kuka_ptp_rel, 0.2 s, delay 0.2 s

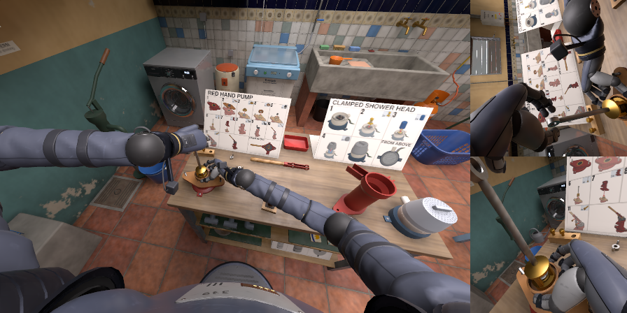R joints 37 13 -69 87 25 -29 82, 500 174 73, -12 81 -57, 99 15 0, 37, tips 16 12 124, 16 81 125, 6 45 62, -10 43 56, -22 42 51. L joints 99 61 -109 138 29 -57 22, 496 177 255, 63 33 -71, -47 89 0, 25, tips 15 -27 124, 24 -67 126, 6 -67 125, -10 -40 66, -22 -39 60. Torso joints 790. Base. Head 5 50. Camera 127 6 648, 64 5 -76, 8 -100 0

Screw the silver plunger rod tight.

R: GRIP(21.5)
L: GRIP(10.1)
L: SET_thumb({thumb_x 0.1, thumb_y -4.4, thumb_z -0.2})
L: SET_index({index_x 0.1, index_y 4.2, index_z 0.1})
L: SET_middle({middle_x 0.0, middle_y 3.5, middle_z 0.1})
